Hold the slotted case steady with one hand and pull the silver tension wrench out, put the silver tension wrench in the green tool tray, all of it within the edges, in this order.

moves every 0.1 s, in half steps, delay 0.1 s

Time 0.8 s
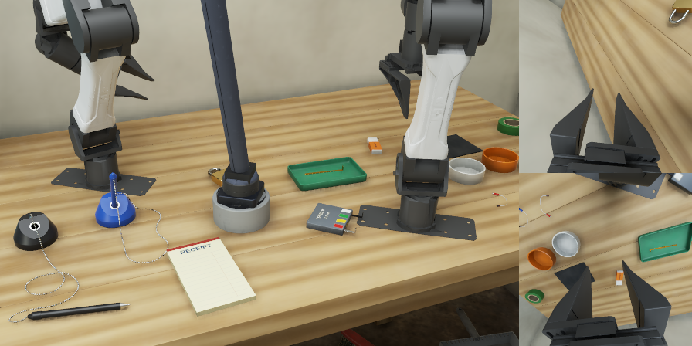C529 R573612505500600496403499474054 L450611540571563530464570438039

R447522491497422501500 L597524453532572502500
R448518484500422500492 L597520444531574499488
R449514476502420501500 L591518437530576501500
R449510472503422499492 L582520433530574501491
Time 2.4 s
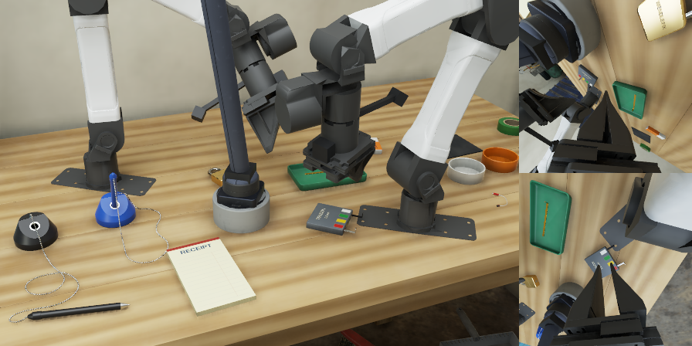C529 R538623464507597521576509436017 L508624487536575444519553583000

R511544459508456479500 L537522453531568486500
R509536476506470483500 L531518462527558489500
R506524487503482488500 L524514472522544491500
R504514495 L519510478517532492500
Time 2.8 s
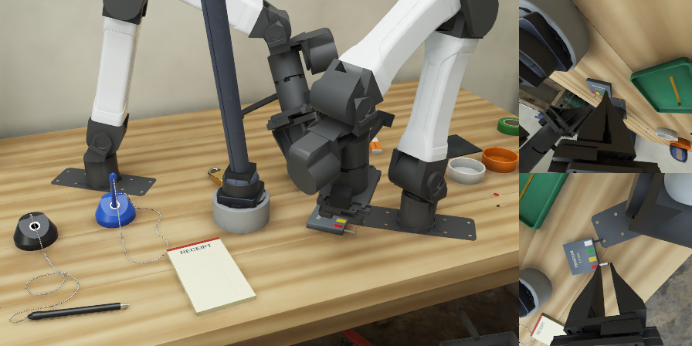C529 R540630457512595529591501459017 L514628480518584449558533574000

L511506485510518493500
L509504491504508497500
R500502500 L508502493501502498500
hold
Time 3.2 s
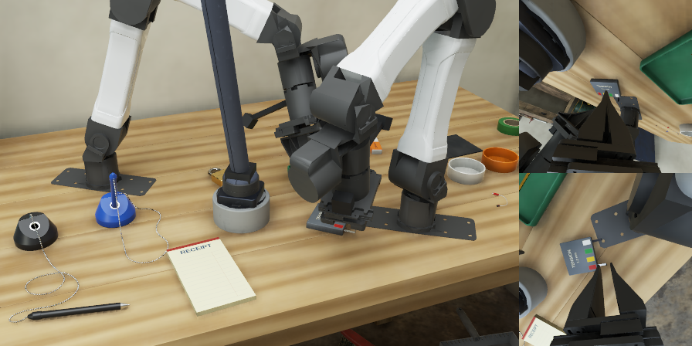C529 R540631456513595529592500461017 L515629479514587452568527569000

hold
hold
hold
hold
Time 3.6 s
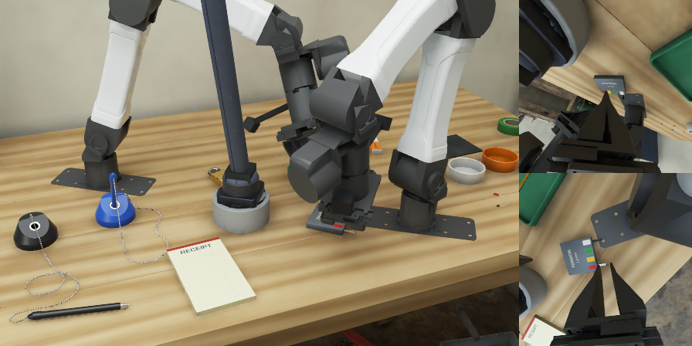C529 R540631456513595529592500461017 L515629479514587452568527568000

R501502498
R500510496
R498516495 L511500494
R498524495
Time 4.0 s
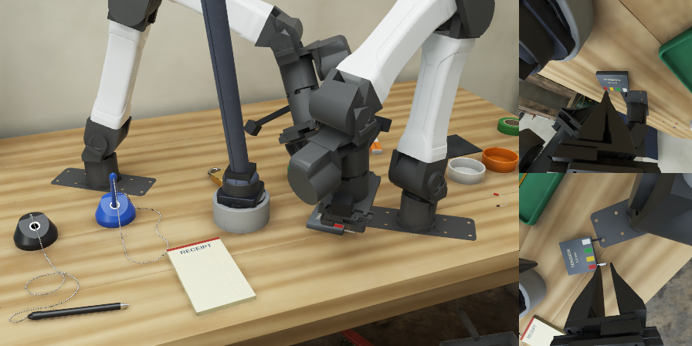C529 R540632456513595529592500461017 L515629478514587452569527568000

R499528493499500502500
R500532496
R501532498
R502526501
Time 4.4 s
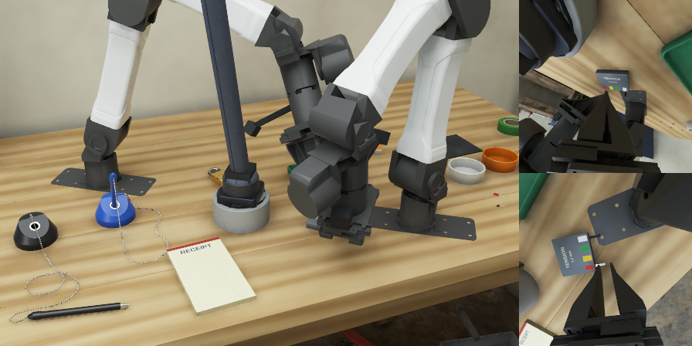C529 R539638455512595529592501461017 L515629478515586452569526568000

R502518501
hold
hold
hold
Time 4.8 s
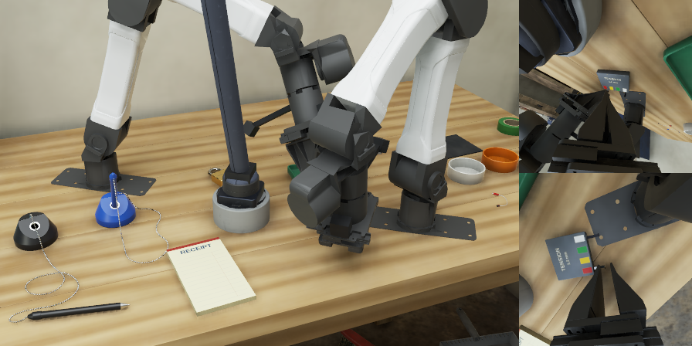C529 R539641455512595529592501461017 L515629478515586451569526568000

hold
R502502501501500498483
hold
hold
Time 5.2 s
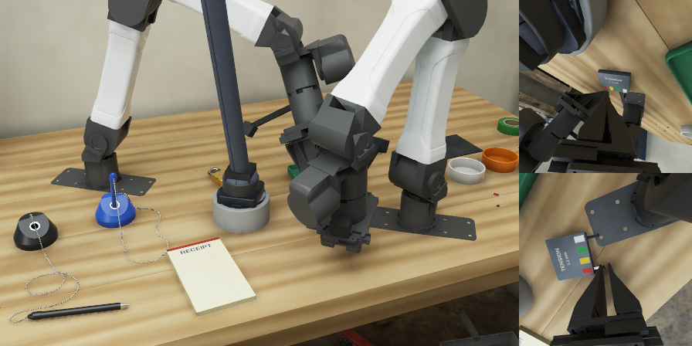C529 R539641455512595529592500461001 L515629478515586452568526568000

hold
R501502498 L505502494
R496500494500508500500 L506506487498498499500
R489498490499518502500 L506510478496496500500
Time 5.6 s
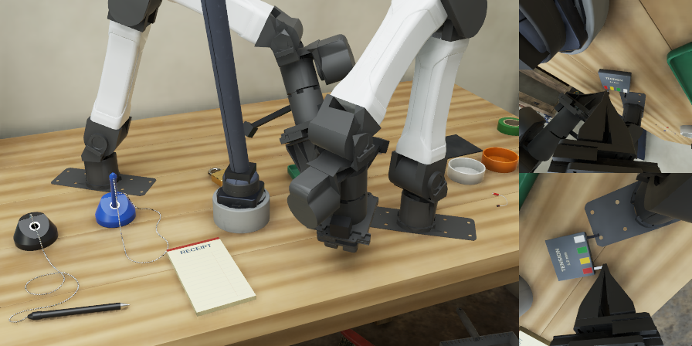C529 R539641455512595529592500461000 L516629478515586452568527568000

R480498482499526502500 L507520470495494502500
R474498479499532502500 L507530461495494502500
R474500479500534500500 L504540462495494502500
R477498483500532500500 L502542468495494502500
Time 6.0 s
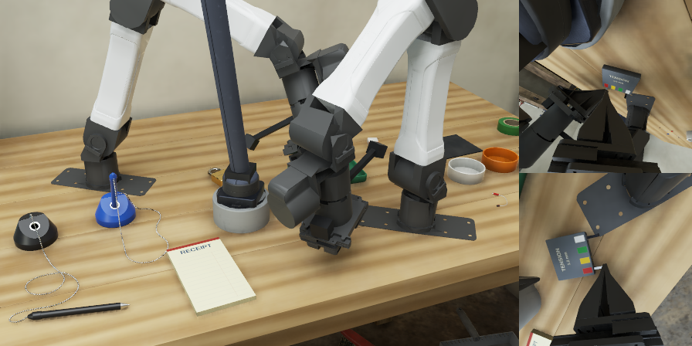C529 R535641452516595526583501444000 L517633471517585449565529570000

R482498487500526500500 L501540478496496503500
R488498492500518500500 L499538488
R495500497501510498500 L488538501504498506500
R501500498 L474540514511498514500
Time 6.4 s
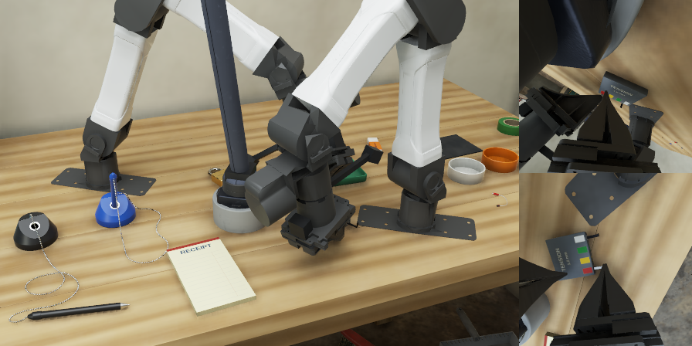C529 R532641449520595523574501432000 L517640468517584448563531571000

R509500495498502495500 L461546526517500519500
R518500491494504493500 L445560536524500529500
R526500483493506490500 L441562536523500531500
R534498474494508489500 L436564536522498533500
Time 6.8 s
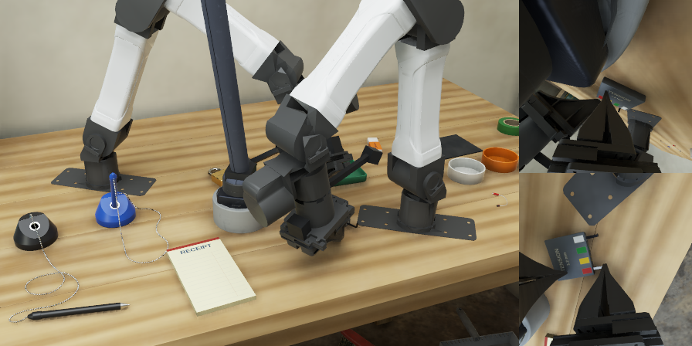C529 R533641449521595522573500432000 L517642470517586452563528573000

R541498469494506489500
R547498465493506490500
R548498463494504493500
R547498465494504493500 L436562534
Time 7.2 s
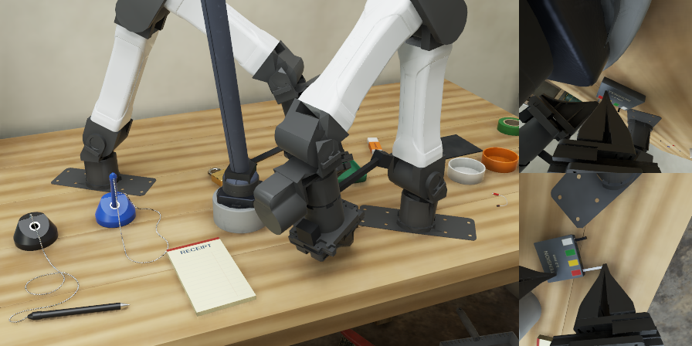C529 R537641445521595522573500431000 L517642470517586452562528573000

R545498466496502494500 L439560531519500531500
R538498471499502497500 L444556529518500528500
R533498476500500500500 L456544519511500523500
R529496480500500500500 L468532512508500517500
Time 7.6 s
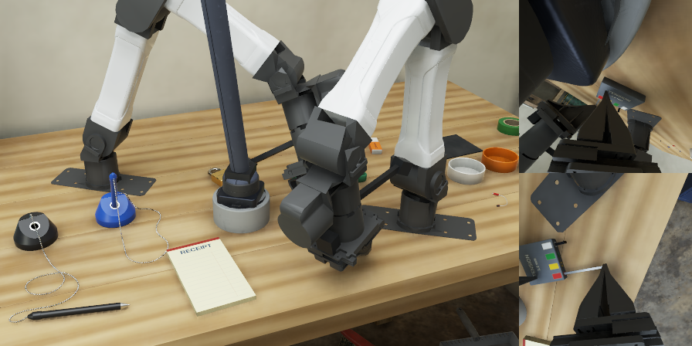C529 R543641440520595523573501432000 L517642469517586452563528573000

R519496487 L470530508506502516500
L472532513508500515500
hold
L474532514
L474530512507500514500
R504496497 L483516503503500508500
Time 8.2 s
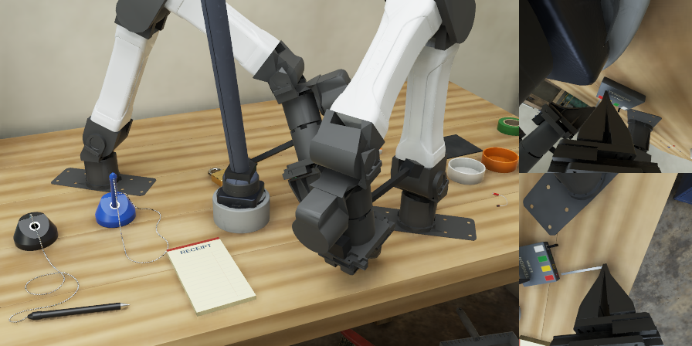C529 R545640438520595523573501432000 L517641469517586451562529572000

R504490497 L492502494498502504500
R502482496 L498486495496500500500
R502474496500502500500 L499470497496500498500
R501474498500514504500 L496452514503498495500
